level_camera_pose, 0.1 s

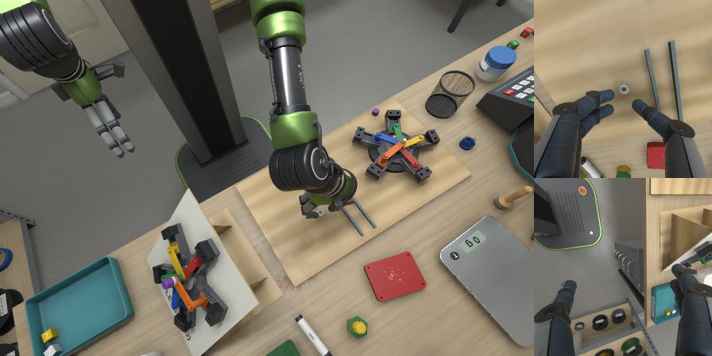R -363 500 361, 15 96 -25, 47 -29 -83, 126, tips 0 -75 146, 12 74 147, -12 74 147. L 76 637 215, -5 100 -1, 99 5 13, 24, tips 0 21 146, 12 -20 147, -12 -20 146. Base. Camera 697, -7 90 42, 100 8 0
R409625340515596475547471417126t500500500i500500500m500500500 L519659304495600499599505513024t500500500i500500500m500500500 B500500500

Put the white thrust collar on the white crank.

R409627340515596474547471417126 L519661304
